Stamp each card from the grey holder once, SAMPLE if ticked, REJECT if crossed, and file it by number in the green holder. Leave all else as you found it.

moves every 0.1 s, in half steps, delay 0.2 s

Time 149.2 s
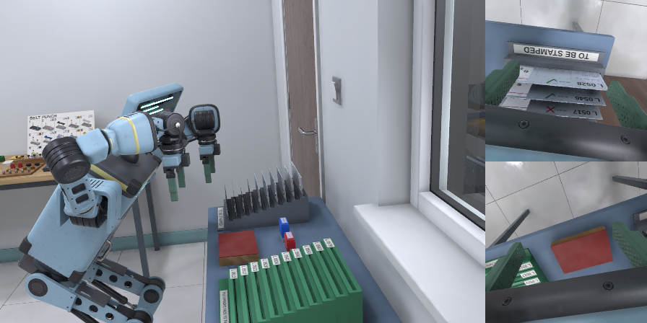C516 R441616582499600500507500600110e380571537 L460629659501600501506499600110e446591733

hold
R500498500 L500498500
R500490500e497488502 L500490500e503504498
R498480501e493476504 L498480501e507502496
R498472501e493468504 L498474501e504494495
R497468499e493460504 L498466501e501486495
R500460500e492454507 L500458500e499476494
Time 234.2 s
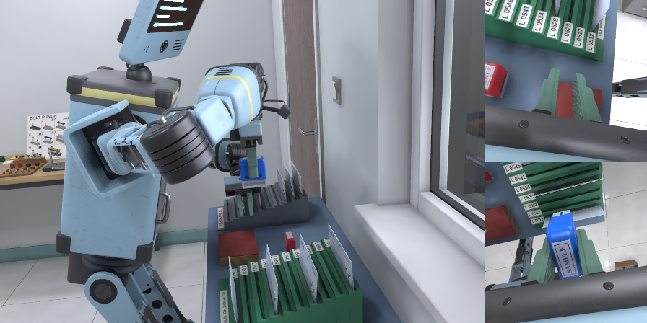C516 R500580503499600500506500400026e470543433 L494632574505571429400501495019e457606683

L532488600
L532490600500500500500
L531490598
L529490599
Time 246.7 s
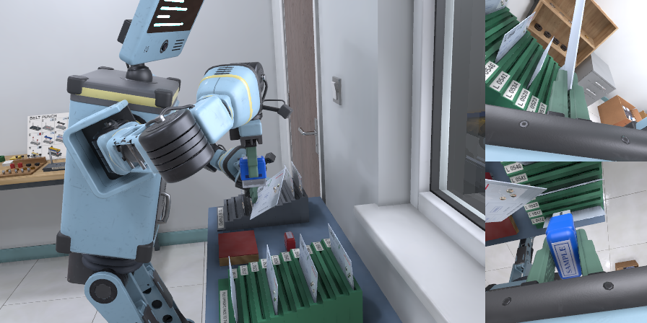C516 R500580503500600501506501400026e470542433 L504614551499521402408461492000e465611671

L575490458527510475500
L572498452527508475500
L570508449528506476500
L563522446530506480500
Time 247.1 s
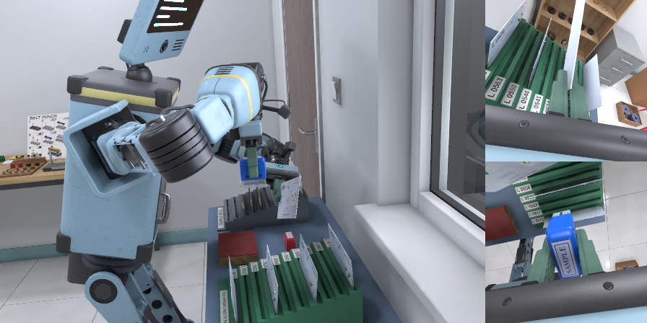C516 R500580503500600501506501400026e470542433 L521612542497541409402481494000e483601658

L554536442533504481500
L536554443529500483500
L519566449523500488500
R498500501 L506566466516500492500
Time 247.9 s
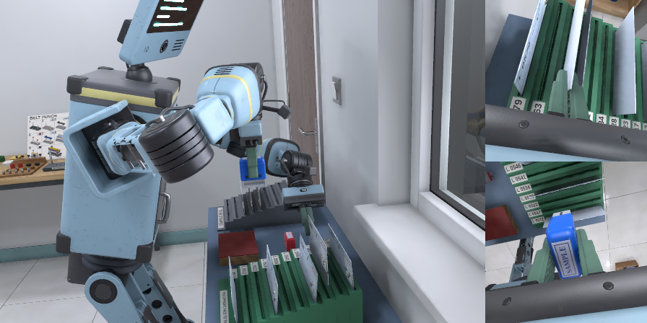C516 R500580503499600501506501400026e470542433 L533631524505567426400501495000e493594633

hold
L501508502
L501516502
L499520503
L500518504
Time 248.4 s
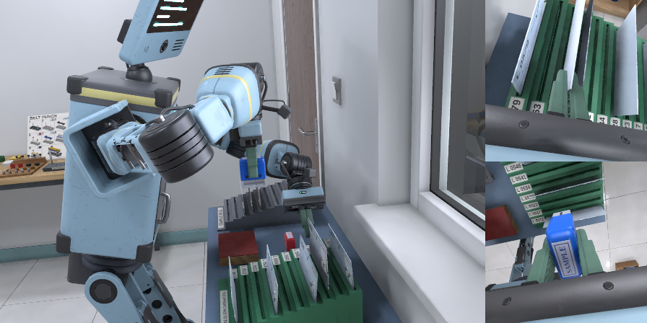C516 R500580503500600501506501400026e470542433 L533632524505567426400501495000e492595633

L500516504501500502500
L500512504
L498510501504500500500
L499512498507500500500
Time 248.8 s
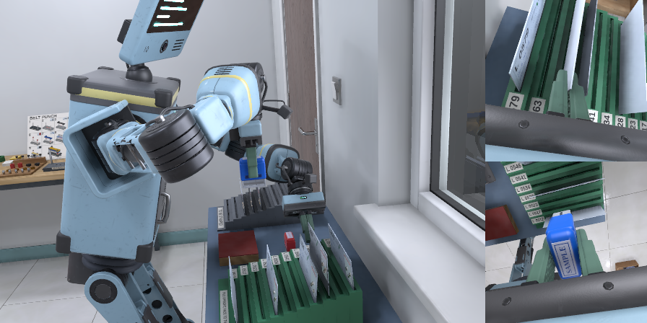C516 R500580503500600501506501400026e470542433 L533636525504567426400501495000e492596633

L500514496507500500500
L501518497504500500500
L501514497
L499510498
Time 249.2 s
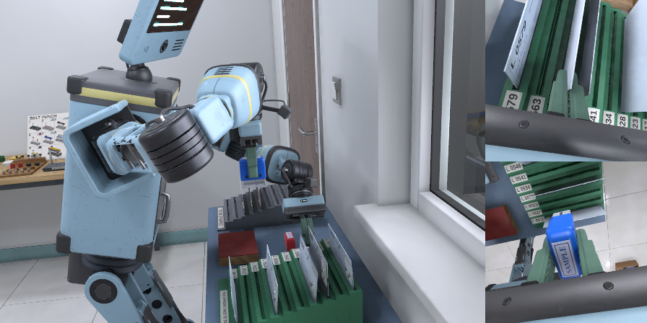C516 R500580503500600501506501400026e470542433 L533639525505570429400501494000e492596631

L500506500
L500502500
hold
hold
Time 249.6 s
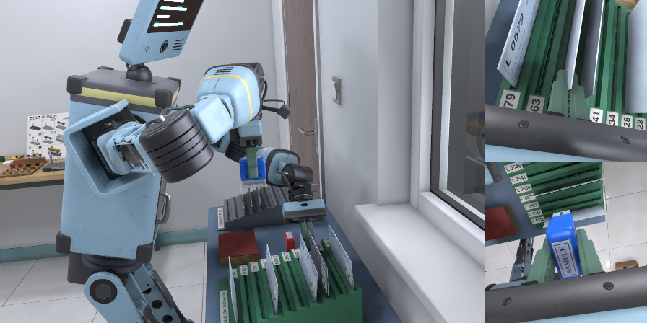C516 R500580503500600501506501400026e470542433 L533641524505570429400501495000e492597630

L500500500500500500512
hold
hold
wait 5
L500490507
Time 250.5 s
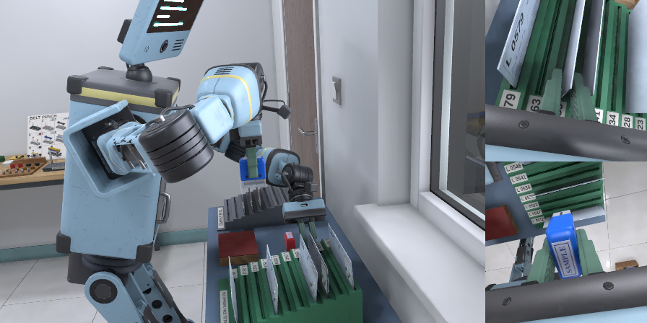C516 R500580503500600501506501400026e470542433 L533641524505570429400501495013e492597630

L499472522
L500454535
L499444545
L499448557
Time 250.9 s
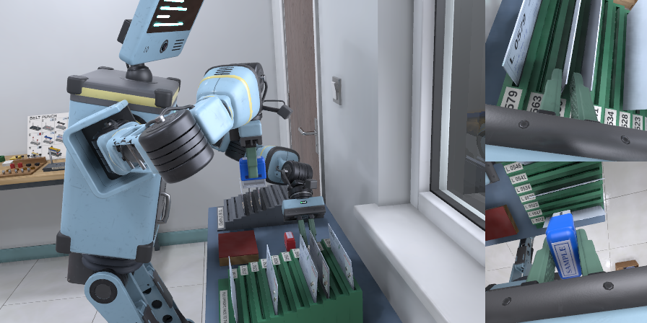C516 R500580503500600501506501400026e470542433 L533637528505570429400501495013e493594635

L501458576
L503470594500502500506
L502480601
L501486604
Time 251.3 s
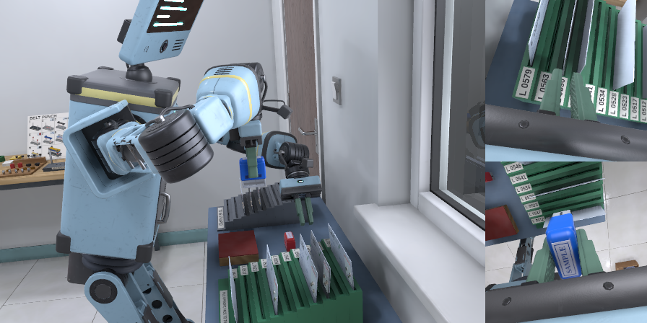C516 R500580502500600501506501400026e469542433 L533626542505570429400501494013e491590651

L501492604
L502494606
L501496604500502500500
L500496605
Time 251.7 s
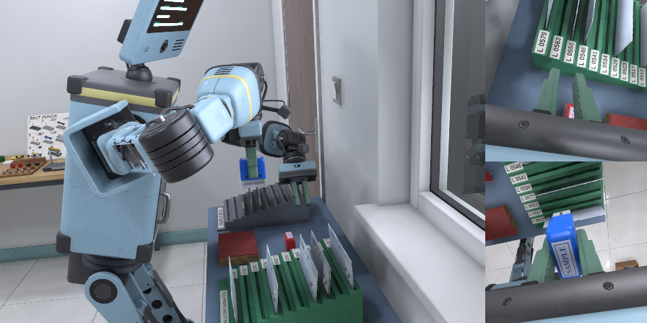C516 R500580503500600501506501400026e469542433 L534623565505570429400501495019e484589669

L500496605
L500496605
L499496608e457480556
L498496606502500499500
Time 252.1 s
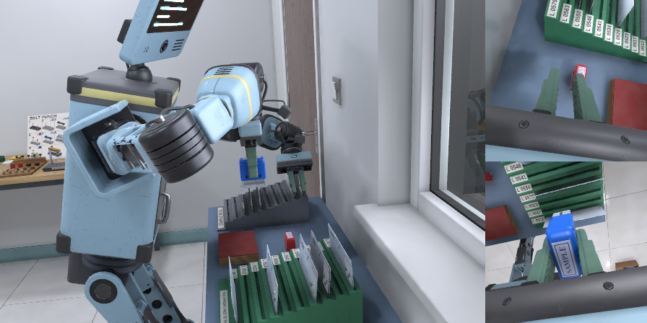C516 R500580503500600501506501400026e469542433 L534622589504570429400502496019e474587683

L499496603
L499496603
L498496606
L499496608
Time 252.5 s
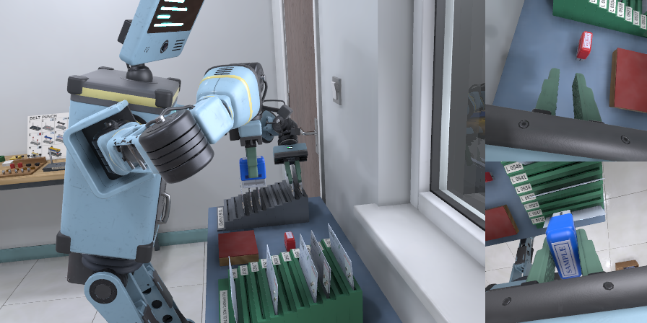C516 R500580503500600501506501400026e470542433 L534621612505570429400502496019e464583693

L498496606501500497500
L497498604
L496496607
L497498604
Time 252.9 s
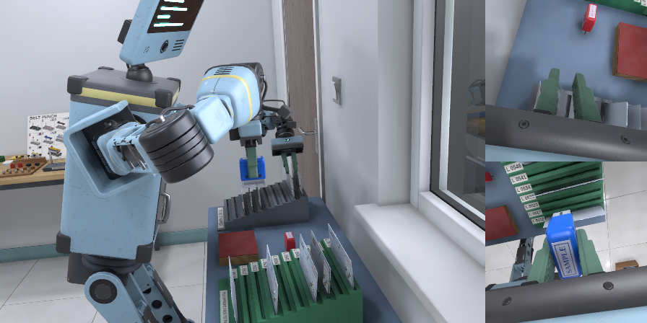C516 R500580503500600501506501400026e470542433 L533620636506570429400503495019e455579700

L497500604500500500500
L497502604
L497504604501498497500
L498510590e501490502
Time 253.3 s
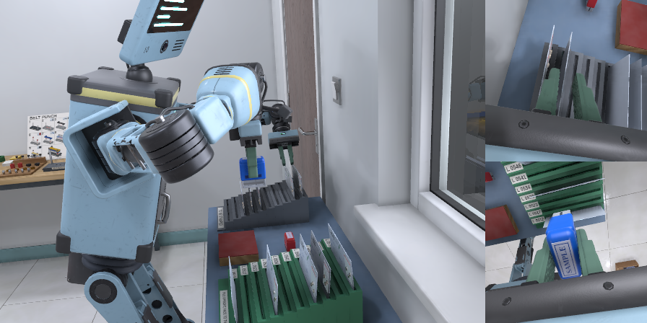C516 R500580503500600501506501400026e470542433 L533620659506570429400504495019e452577702

L497516569
L499516540
L499510514
L501502502500500500500
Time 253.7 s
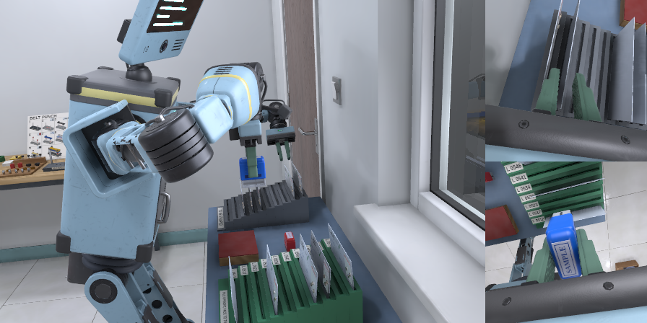C516 R500580503500600501506501400026e469542433 L532622677508570429400505494019e452576702

hold
L500500500
L500512500
L500534500
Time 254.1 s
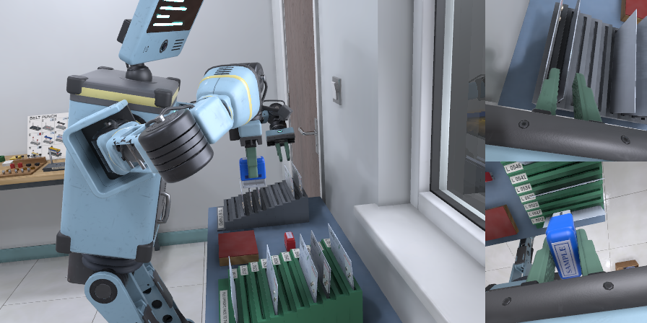C516 R500580503500600501506501400026e469542433 L532623678507570429400505495019e452577702

L502552499
L501558502
L501552502
L500542500
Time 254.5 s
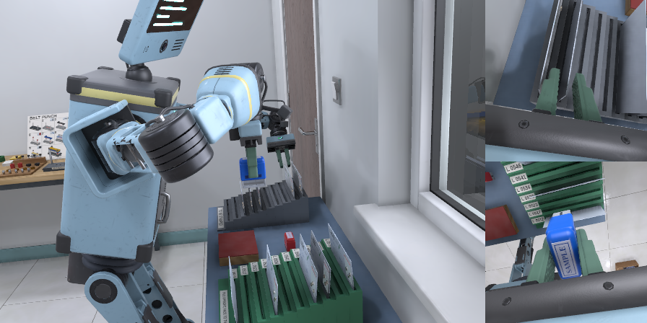C516 R500580503500600501506501400026e469542433 L532633678507570429400505495019e454580700

L499526498
L498512501
hold
L500500500
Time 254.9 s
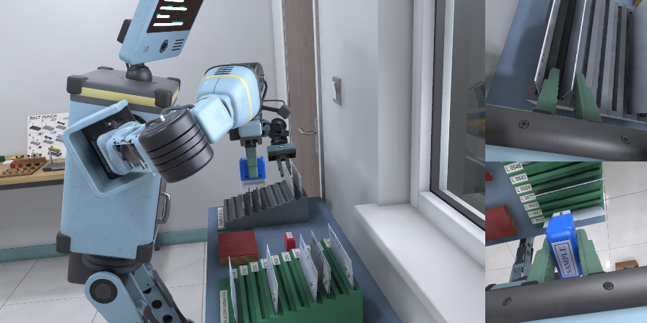C516 R500580503500600501506501400026e469542433 L532639678507570429400505495019e455583698

L500500500500500500482
L500500500
hold
hold
hold
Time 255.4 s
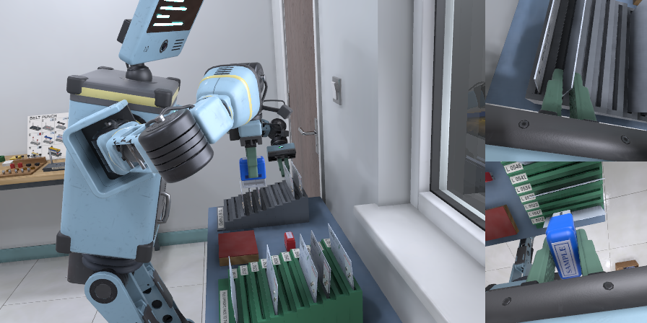C516 R500580503500600501506501400026e469542433 L532639678507570429400505495001e455583698

L500498500
L500486500
L500468500
L497458499
L496456498
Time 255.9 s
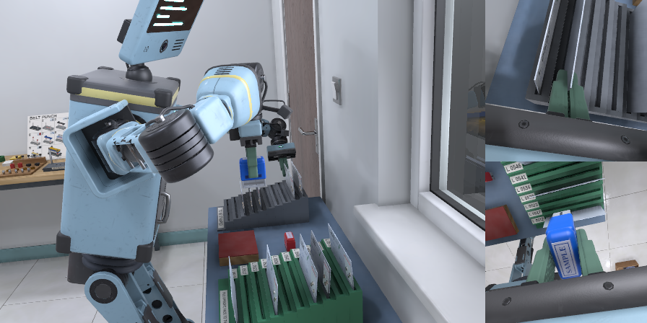C516 R500580503499600501506501400026e469542433 L532637678507570429400505494000e454582699

L496460489501498502500
L492468467499496505500
L487476443497494511500
L480476419498490515500
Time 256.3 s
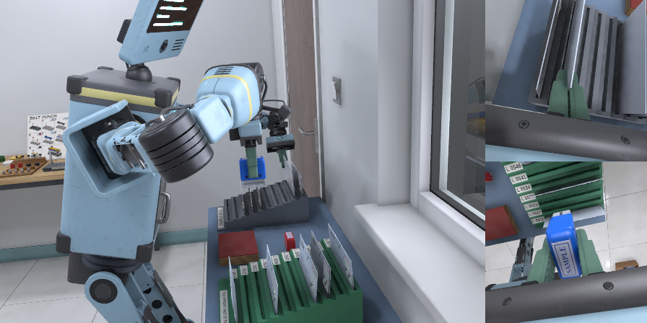C516 R500580503500600501506501400026e469542433 L531628676508570429400504493000e451578702

L473474404495488519500
L470476399492488521500
L469480397490488522500e491492505
L465482395488486523500
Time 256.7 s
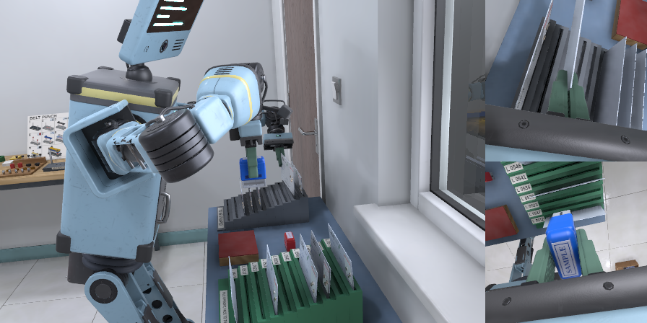C516 R500580503499600501506501400026e469542433 L526623658504569428401491486000e447577704

L465484398488486523500
L462488397485486525500
L460490398482486525500
L458494402480484526500
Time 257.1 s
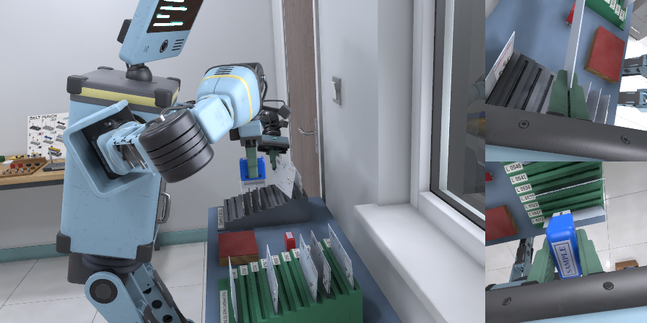C516 R500580503499600501506501400026e470542433 L518619635500563423407472478000e446577704

L458496406479484527500
L456500414478484525500
L457504423478484525500
L456508431477482523500e492518498
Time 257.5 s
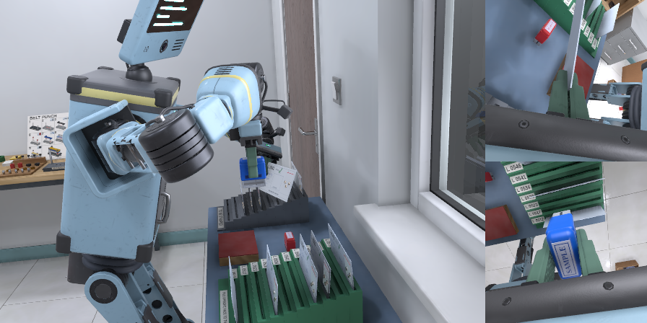C516 R500580503500600501506501400026e469542433 L509618613498551414417451473000e446581703

L457510435476482522500
L457512444476482522500
R499504510 L459514450477480521500
R493518527 L457518456477478521500
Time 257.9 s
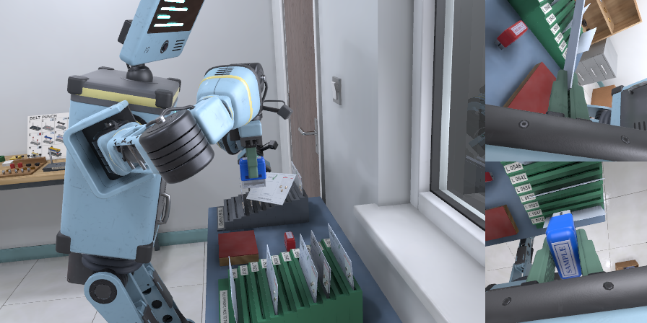C516 R500580503500600501506501400026e470542433 L499620598502535406432432473000e443586703

R491534547498498501500e533490524 L459520462476478519500
R491548563 L460522468477478516500
R492560572500496500500 L458526472478478518500
R490568573500494500500 L456528477478476518500
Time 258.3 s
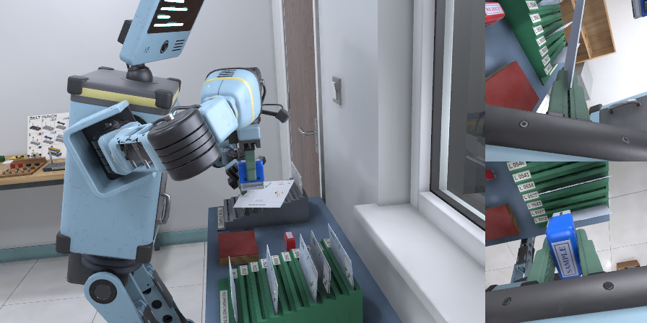C516 R498585510499600500507500400026e477541438 L490624589514519403447418476000e435594701

R492568572502492499500 L457526479478476518500
R491572571502492499500 L456532484480474517500
R488574570502494499500 L456534489480474517500
R485574569502496499500e552528567 L455536492481474518500
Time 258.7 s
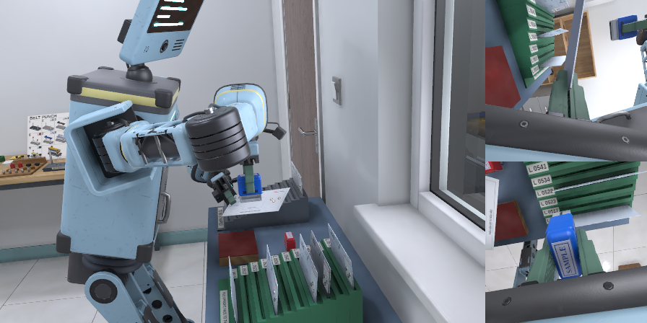C516 R496600526499600500511500401026e491546450 L481630584530506405463409483000e418606696

R484572570502496496500 L456538493482472517500
R482570571502496496500 L456540496484472516500
R479566571 L456542501485472518500
R475566571503500498500 L455546503486470520500
